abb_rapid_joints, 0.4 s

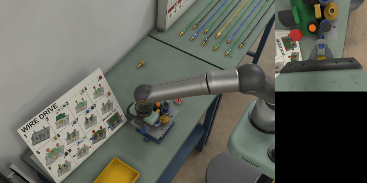R joints -73 40 -42 88 28 63 114, 442 402 130, 0 0 -100, -100 0 0, 25. Torso joints 482. Base. Camera 43 991 1249, 37 -51 -78, -82 -58 -1
MoveAbsJ [-72.6,39.7,-41.6,88.0,28.4,63.1,114.4], vmax, fine, tool0;
g_MoveTo 24.6;
Set_torso [482.2];
Set_base [0.0,0.0,0.0];

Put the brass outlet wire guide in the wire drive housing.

MoveAbsJ [-68.1,36.2,-43.1,86.6,25.9,67.4,110.8], vmax, fine, tool0;
g_MoveTo 33.5;
Set_base [0.0,0.2,0.0];
